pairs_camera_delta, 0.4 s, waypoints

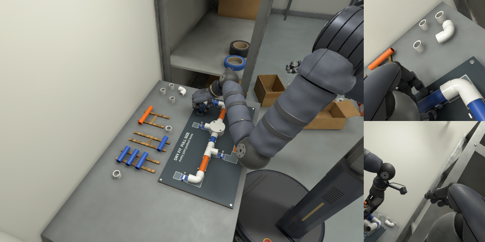R 474 -172 898, -85 27 45, -51 -63 -59, 96, tips 15 -12 123, 21 106 124, 4 106 125, -13 107 122, -28 104 102. L 89 -58 968, 2 67 74, 93 26 -25, 15, tips 15 -26 124, 15 -69 125, 6 -43 72, -10 -42 62, -22 -40 57. Camera 700, -1 -68 -73

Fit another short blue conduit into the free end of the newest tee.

R: position x=+0 y=+1 z=+0 thumb thumb_x=+0 thumb_y=+0 thumb_z=+0 index index_x=+0 index_y=+0 index_z=+0 middle middle_x=+0 middle_y=+0 middle_z=+0 ring ring_x=+0 ring_y=+0 ring_z=+0 little little_x=+0 little_y=+0 little_z=+0 | L: position x=+0 y=-1 z=-2 rotation rx=-0.7 ry=+0.1 rz=+0.3 grip=-1 thumb thumb_x=+0 thumb_y=+0 thumb_z=+0 index index_x=+0 index_y=+1 index_z=+1 middle middle_x=+0 middle_y=-1 middle_z=+3 ring ring_x=+0 ring_y=+1 ring_z=+4 little little_x=+0 little_y=+0 little_z=+2
